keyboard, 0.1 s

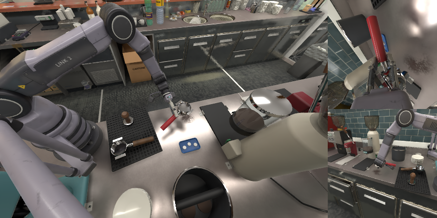R 56 462 304, 39 51 -77, -13 86 50, 24. Camera 557, 0 81 59, 100 0 0

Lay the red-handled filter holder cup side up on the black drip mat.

> a23 r1 s5 e4 x24
